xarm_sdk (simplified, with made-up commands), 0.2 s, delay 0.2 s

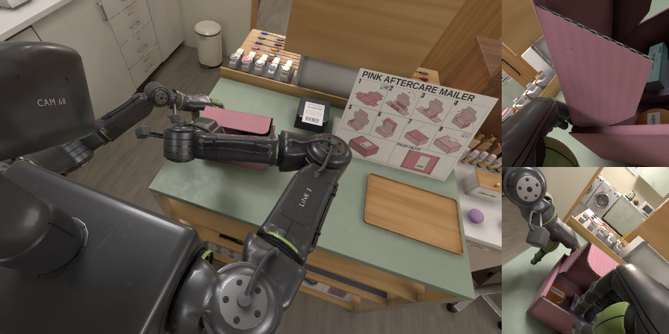R 404 35 1017, 18 3 -98, 98 12 18, 6, tips 15 36 124, 21 57 126, 4 57 126, -12 58 122, -27 59 109. L 595 121 897, 19 -18 -97, -68 68 -26, 96, tips 15 12 123, 21 -106 124, 4 -106 125, -12 -107 121, -28 -104 102. Base. Camera 23 -218 1580, 53 15 -83, 35 -94 5
right.set_servo_cartesian([404.5, 34.5, 1016.7, 169.7, -0.4, 97.1])
right.set_gripper_position(49)
right.move_thumb(15.1, 36.3, 124.5)
right.move_index(21.3, 56.5, 125.7)
right.move_middle(4.0, 57.0, 125.6)
right.move_ring(-12.4, 57.7, 122.0)
right.move_little(-27.5, 59.4, 109.5)
left.set_servo_cartesian([594.6, 121.3, 896.8, -164.8, 0.2, -134.9])
left.set_gripper_position(850)
left.move_thumb(14.9, 12.1, 123.0)
left.move_index(21.3, -106.0, 124.1)
left.move_middle(4.0, -106.3, 125.3)
left.move_ring(-12.1, -106.7, 121.4)
left.move_little(-27.6, -104.3, 102.1)
base.move(0.0, 0.0, 0.0)

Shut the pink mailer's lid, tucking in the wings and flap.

right.set_servo_cartesian([416.0, 31.6, 1051.5, 170.8, -0.3, 97.0])
right.set_gripper_position(259)
right.move_thumb(15.1, 21.8, 124.5)
right.move_index(21.3, 71.0, 125.7)
right.move_middle(4.0, 70.6, 125.6)
right.move_ring(-12.4, 72.2, 122.0)
right.move_little(-28.0, 72.8, 109.5)
left.set_servo_cartesian([594.9, 121.2, 897.0, -164.8, 0.2, -134.9])
left.set_gripper_position(847)
left.move_thumb(15.0, 12.0, 123.3)
left.move_index(21.0, -106.1, 124.5)
left.move_middle(4.1, -106.4, 125.2)
left.move_ring(-12.0, -106.9, 121.3)
left.move_little(-27.5, -104.5, 102.3)
